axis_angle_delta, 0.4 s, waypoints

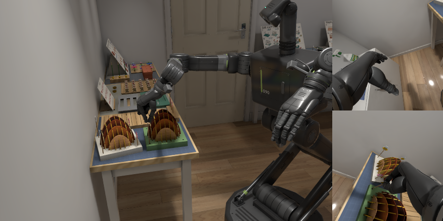R 619 -195 143, 3 -5 -100, 87 -48 5, 0, tips 15 38 125, 17 50 125, 7 43 72, -10 40 65, -21 39 58. L 384 302 230, 0 0 -100, -100 0 0, 96, tips 15 12 123, 21 -106 124, 4 -106 125, -13 -107 122, -28 -104 102. Base. Camera 1027 755 629, -43 -81 -40, -87 49 -5

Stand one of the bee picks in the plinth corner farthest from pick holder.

right position: 0.1 0.1 -1.5; rotation: 0.40 -0.91 0.01 1.7; thumb: 0.0 0.4 0.0; index: 0.0 0.1 0.0; middle: 0.0 0.0 0.1; ring: 0.0 0.0 0.1; little: 0.1 0.0 0.0
left position: 0.0 0.0 0.0
base: -0.1 0.0 0.0
